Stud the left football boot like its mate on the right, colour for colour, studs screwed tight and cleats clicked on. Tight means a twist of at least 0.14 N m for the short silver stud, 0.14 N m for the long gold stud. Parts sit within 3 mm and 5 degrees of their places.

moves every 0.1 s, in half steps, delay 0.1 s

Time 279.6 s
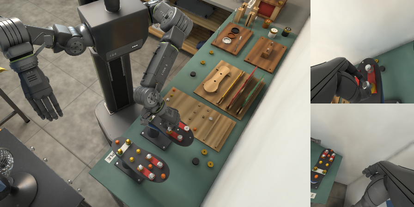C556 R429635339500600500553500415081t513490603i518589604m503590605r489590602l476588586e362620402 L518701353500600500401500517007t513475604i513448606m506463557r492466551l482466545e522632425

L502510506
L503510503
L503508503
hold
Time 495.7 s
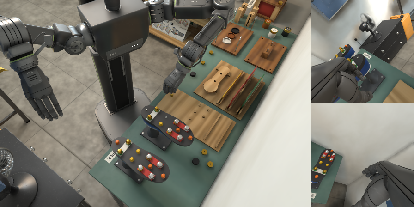C556 R429635339500600500553500415081t513490603i518589604m503590605r489590602l476588586e362620402 L520702403501600500576500565015t513480605i512441605m506463562r492467556l482467550e578649477

L522604592501538502500e513558560
L519602589501538502500
L519598586500540500500
L516588573500536500500
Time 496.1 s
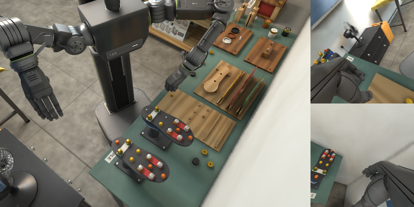C556 R429635339500600500553500415081t513490603i518589604m503590605r489590602l476588586e362620402 L524719418500600500588500547015t513480605i512441605m506463562r492467556l482468550e581658488

L514576559500530500500
L510566545502520499500
L509562535502512499500
L505558524
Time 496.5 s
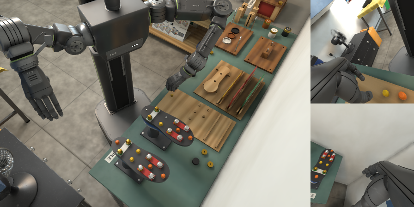C556 R429635339500600500553500415081t513490603i518589604m503590605r489590602l476588586e362620402 L526732427500600500595500532015t513480605i512441605m506463562r492467556l482468550e581665494

L503554519
L501538510
L500522506
hold
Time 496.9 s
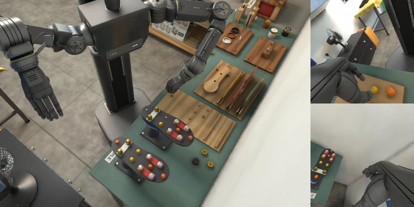C556 R429635339500600500553500415081t513490603i518589604m503590605r489590602l476588586e362620402 L527740430500600501595499531015t513480605i512441605m506463562r492467556l482468550e581668495

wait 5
L500498500
hold
hold
hold
L498514501
L498530501e501506489
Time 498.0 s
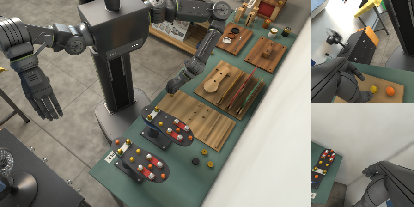C556 R429635339500600500553500415081t513490603i518589604m503590605r489590602l476588586e362620402 L527741430501600501595499531015t513480605i512441605m506463562r492467556l482468550e581669495

L498536501e501506486
L498532501
L500528503
L500524503
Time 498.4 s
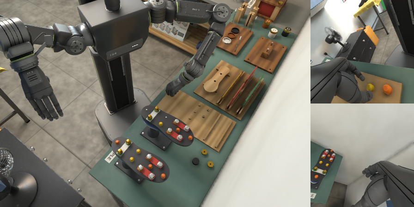C556 R429635339500600500553500415081t513490603i518589604m503590605r489590602l476588586e362620402 L527746430500600501595499531015t513480605i512441605m506463562r492467556l482468550e581670493

L500516503
hold
hold
Lt500497500i500502500
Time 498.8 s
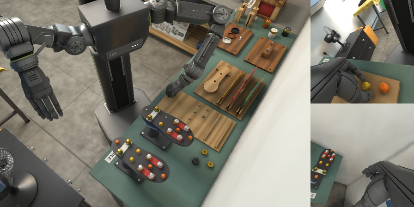C556 R429635339500600500553500415081t513490603i518589604m503590605r489590602l476588586e362620402 L527749430500600501595499531015t513480605i512441605m506463562r492467556l482468550e581671492

L498500501t500495500i500504500
Lt499495500
Lt499495500i500504500
Lt500495500i501504500
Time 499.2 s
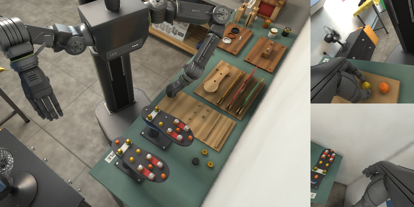C556 R429635339500600500553500415081t513490603i518589604m503590605r489590602l476588586e362620402 L527749430501600501595499531009t513475605i512444605m506463562r492467556l482468550e581671492

Lt500495500i500504500
Lt500495500i500504500
Lt500497499i500503499r500500499
Lt501494498i501506498m500500497r500500498l500499498
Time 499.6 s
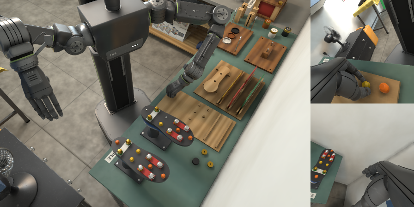C556 R429635339500600500553500415081t513490603i518589604m503590605r489590602l476588586e362620402 L527749430501600501595499531004t512472605i513447606m506463562r492467556l482468550e581671492

Lr500500497l500500498
Lt501493498i501507498l500500498
Lm500500497r500500497l500500498
hold
hold
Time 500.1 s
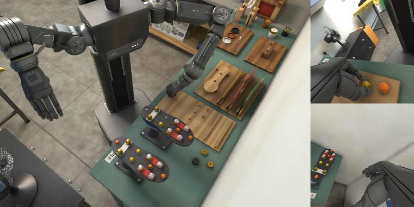C556 R429635339500600500553500415081t513490603i518589604m503590605r489590602l476588586e362620402 L527749430501600501595499531003t512471605i513448605m506463558r492467552l482467547e581671492

L500478500m500500498r500499499l500499499
L499454496498498501500
L497424484
L494402471498494501500r500499499l500500499
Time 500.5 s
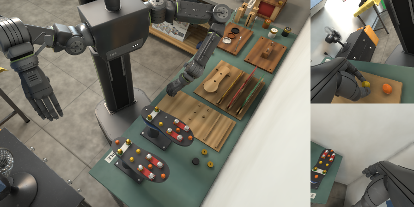C556 R429635339500600500553500415081t513490603i518589604m503590605r489590602l476588586e362620402 L527745429500600500595500531003t512471605i513448605m506463556r492466551l482466546e581670493

L489390454500488500500e503456482
L486386438500480500500e500452466
L484388427500476500500e499448456
L483390422500476500500
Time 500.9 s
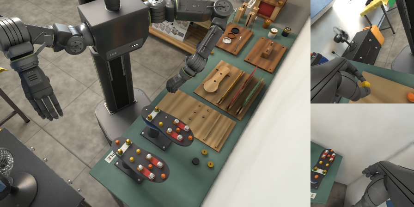C556 R429635339500600500553500415081t513490603i518589604m503590605r489590602l476588586e362620402 L525727421500600500592500538003t512471605i513448605m506463556r492465550l482466545e581664491

L483392419500478500500
L483392419500478500500
L483394417498478501500e482446436
L481400411498478501500
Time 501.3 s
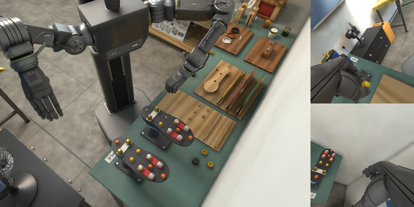C556 R429635339500600500553500415081t513490603i518589604m503590605r489590602l476588586e362620402 L523709407500600501586499550003t512471605i513448605m506463556r492465550l482466545e580656481

L477418401498478501500
L475438389499476498500
L476464383499476498500
L477488385497476500500
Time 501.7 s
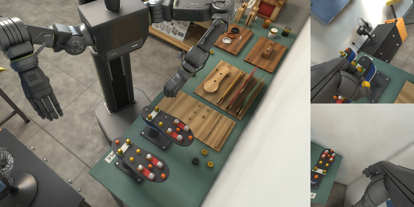C556 R429635339500600500553500415081t513490603i518589604m503590605r489590602l476588586e362620402 L519696390500600501579499561003t512471605i513448605m506463556r492465550l482466545e575648469

L479506399497480500500e458494418
L483518419497486500500e462500432
L488528444
L494534463497496500500
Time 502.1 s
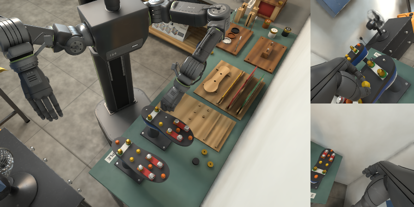C556 R429635339500600500553500415081t513490603i518589604m503590605r489590602l476588586e362620402 L516696373500600501572499569003t512471605i513448605m506463556r492465550l482466545e568646454

L499526480
hold
L500506500
hold
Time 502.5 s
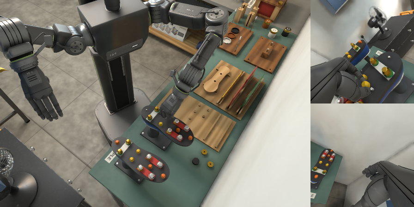C556 R429635339500600500553500415081t513490603i518589604m503590605r489590602l476588586e362620402 L515700369500600500572500570003t512471605i513448605m506463556r492465550l482466545e566648450

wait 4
L501498504
hold
L501498504
hold
hold
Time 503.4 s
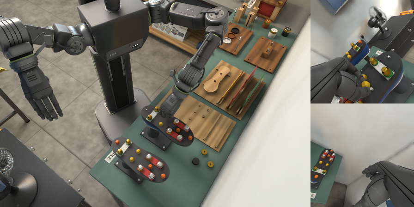C556 R429635339500600500553500415081t513490603i518589604m503590605r489590602l476588586e362620402 L515701369500600500572500570003t512471605i513448605m506463556r492465550l482466545e566648450

L503504503
L504508505
L504512505
L504514505
L503514503
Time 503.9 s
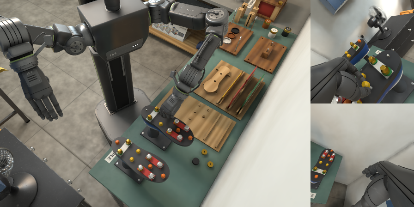C556 R429635339500600500553500415081t513490603i518589604m503590605r489590602l476588586e362620402 L515702370500600500572500570003t512471605i513448605m506463556r492465550l482466545e567649450

L500516503
L500516503
L500514503
L500510503
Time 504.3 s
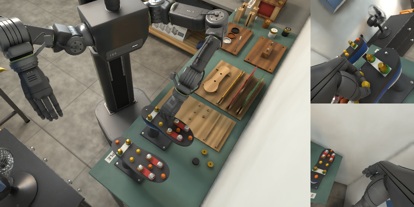C556 R429635339500600500553500415081t513490603i518589604m503590605r489590602l476588586e362620402 L516705370500600500572500570003t512471605i513448605m506463556r492465550l482466545e567650450

hold
hold
hold
Lt500495499i501505499
Lt500498500i500502500
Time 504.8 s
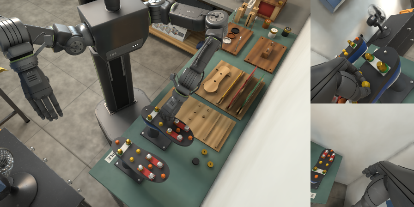C556 R429635339500600500553500415081t513490603i518589604m503590605r489590602l476588586e362620402 L515706370500600500572500570003t512471605i513448605m506463556r492465550l482466545e567651450

Lt500501500i500499500
Lt500501500i500499500
Lt500502500i500498500
Lt500502500i500498500
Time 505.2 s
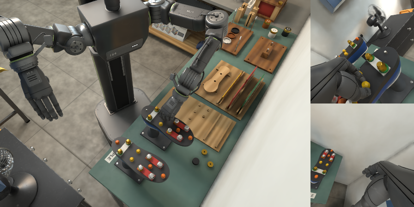C556 R429635339500600500553500415081t513490603i518589604m503590605r489590602l476588586e362620402 L515706370500600500572500570006t512473605i513446605m506463556r492465550l482466545e567651450

Lt500503500i500497500
Lt501504500i500498500m500500502r500500502l500501502
Lm500499503r500500503l501502502
Lm500500505l501501503
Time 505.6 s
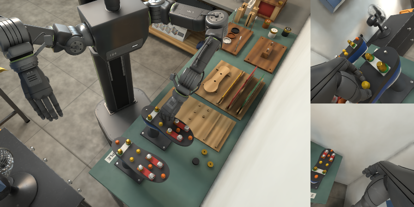C556 R429635339500600500553500415081t513490603i518589604m503590605r489590602l476588586e362620402 L515706370500600500572500570011t513477605i513443605m506463557r492465551l482467546e567651450

L501496502m500500502
L501490502m499500502r500500502
L500482503t500496500i500503500m499500502r500501503l500500502
L500478503t500494500i500505500
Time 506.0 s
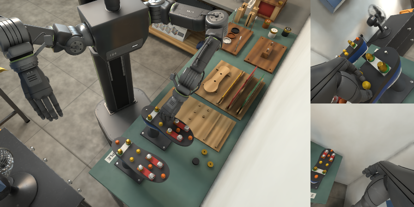C556 R429635339500600500553500415081t513490603i518589604m503590605r489590602l476588586e362620402 L516705370500600500572500570012t513478605i513443605m505463560r492465554l482468548e567651450

L498478501t500494500i500505500
L498484501t499494500i500506500
Lt499494500i500506500
Lt500494500i501506500
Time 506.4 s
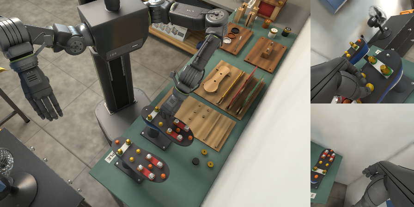C556 R429635339500600500553500415081t513490603i518589604m503590605r489590602l476588586e362620402 L515702369500600500572500570001t513470605i513450606m505463562r492466556l482468550e567649450

Lt500494500i501506500
Li501505499
Lt501493498i501507498r500500499
Lt501492497i501507497m500500497r500500497l500499498
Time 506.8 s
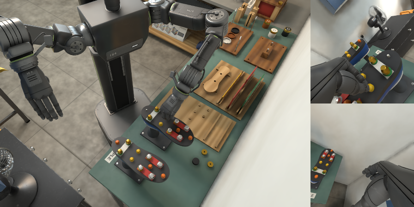C556 R429635339500600500553500415081t513490603i518589604m503590605r489590602l476588586e362620402 L515702369500600500572500570000t512465605i514455606m505463562r492466556l482468550e566649450

Lt501493497i501506498l500500498
Lr500500497l500500498
L501504504t501494498m500500498l500499498
L501508504t501495498i501505498r500499498
L500512503
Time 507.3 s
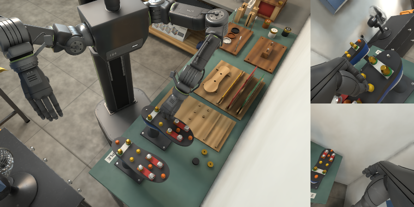C556 R429635339500600500553500415081t513490603i518589604m503590605r489590602l476588586e362620402 L515702369500600500572500570000t512464604i514455606m505463559r492466552l482467547e566649450

L501512502
L500514503t501491497i501509497m500500499
L501518502t501490497i501510497m501500497r499499498l500500498e498504494
L501522502
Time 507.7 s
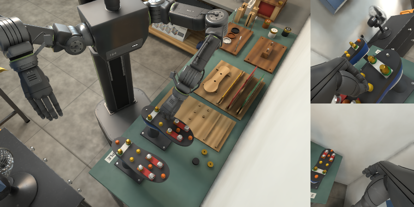C556 R429635340500600500553500415081t513490603i518589604m503590605r489590602l476588586e362620402 L515703369500600499572500570000t512464604i514456605m505463558r492465551l482466546e567650450

L501524502t501491497i501508497m500500498r500500498
L503500500500500500500r500500499l500499499
L503500500
Li502509497
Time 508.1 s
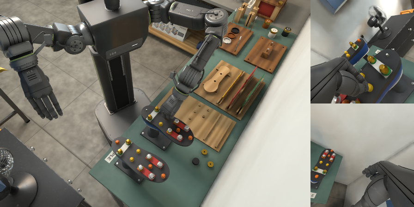C556 R429635340500600500553500415081t513490603i518589604m503590605r489590602l476588586e362620402 L515703370500600499572500570000t512464604i514456605m505463555r492465549l482466544e566649450

Lt502489496
Li501510496m500499499r500500499
Ll500500499
L500500503m500500499r500499499
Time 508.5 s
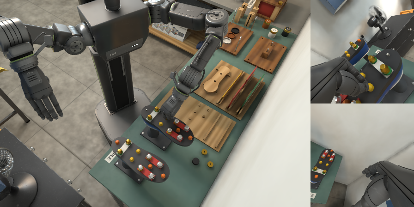C556 R429635339500600500553500415081t513490603i518589604m503590605r489590602l476588586e362620402 L515703369500600499572500570000t512464605i514457606m505463554r491464548l482465544e567649450

L502486511503500500500t501494498i501505498m500501501r500500501l500500501
L506466522503502500500t501505500i500495500m500501504
L510454552503508500500t501514500i499487500m500501507r500501504l501502505
L518454585500518500500t501515500i499486500m500500503l501502505
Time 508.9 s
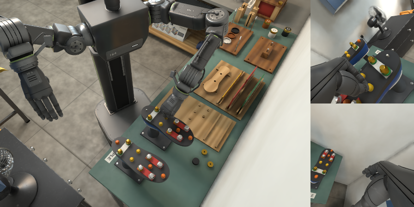C556 R429635339500600500553500415081t513490603i518589604m503590605r489590602l476588586e362620402 L516701370500600500572500570000t512465604i514455605m505463555r492464548l481465544e567648451

L524470617500524500500t500511500m500500502r500502504
L529490634500528500500m500500502r500501503e547510600
L530518635503528500500m500500502r500501503l500500502e545520607
L527544632503530500500m500500502e537532600
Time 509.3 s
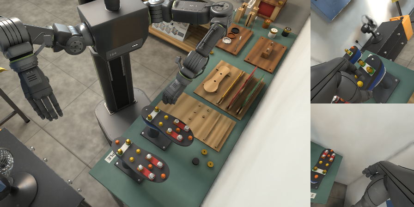C556 R429635339500600500553500415081t513490603i518589604m503590605r489590602l476588586e362620402 L519696386500600500579500561014t513479605i513442605m505463560r492466553l482467549e574648464

L525568624503530500500e530544593
L523582618501528502500m500500501e525550593
L522590614501528502500e518550588
L522594611503528500500
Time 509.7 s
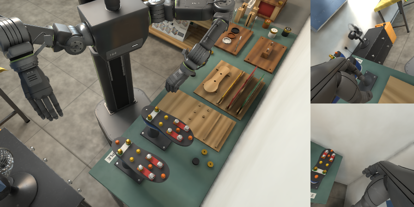C556 R429635339500600500553500415081t513490603i518589604m503590605r489590602l476588586e362620402 L523705407501600500588500547015t513480605i513441605m505464562r492467555l482467550e579654481

L522596611502528499500
L522594608502528499500
L519586598500528500500
L515578582501526502500
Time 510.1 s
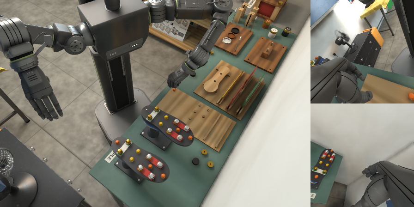C556 R429635339500600500553500415081t513490603i518589604m503590605r489590602l476588586e362620402 L527721425501600500594499533015t513480605i513441605m505464562r492467555l482467550e581662495

L511570562501518502500
L508564546502510499500
L506558532
L503554521
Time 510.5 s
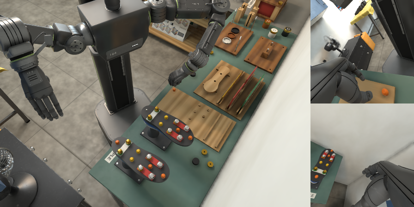C556 R429635339500600500553500415081t513490603i518589604m503590605r489590602l476588586e362620402 L530733436500600500598500522015t513480605i513441605m505464562r492467555l482467550e580667503

L502540514
hold
hold
hold
